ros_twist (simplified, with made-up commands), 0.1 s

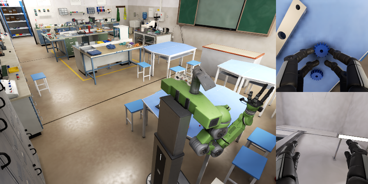R 326 -240 763, -8 -8 99, -99 -8 -9, 126, tips 18 -74 147, 18 74 147, -18 74 147, -18 -74 147. L 654 131 19, 0 0 -100, 70 -72 0, 37, tips 18 25 147, 18 -29 146, -18 -15 144, -18 15 144. Base. Camera -676 -690 1233, 33 79 -51, 92 -39 0

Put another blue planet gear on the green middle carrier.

right_twist: {linear: {x: 0.000, y: 0.000, z: 0.000}, angular: {x: 0.00, y: 0.00, z: 0.00}}
right_gripper: {position: 0.126}
right_thumb: {thumb_x: 0.000, thumb_y: 0.000, thumb_z: 0.000}
right_index: {index_x: 0.000, index_y: 0.000, index_z: 0.000}
right_middle: {middle_x: 0.000, middle_y: 0.000, middle_z: 0.000}
right_ring: {ring_x: 0.000, ring_y: 0.000, ring_z: 0.000}
left_twist: {linear: {x: -0.026, y: 0.038, z: 0.106}, angular: {x: 0.00, y: 0.00, z: 0.33}}
left_gripper: {position: 0.023}
left_thumb: {thumb_x: 0.000, thumb_y: 0.000, thumb_z: 0.000}
left_index: {index_x: 0.000, index_y: 0.000, index_z: 0.000}
left_middle: {middle_x: 0.000, middle_y: 0.000, middle_z: 0.000}
left_ring: {ring_x: 0.000, ring_y: 0.000, ring_z: 0.000}
cmd_vel: {linear: {x: 0.000, y: 0.000}, angular: {z: 0.00}}
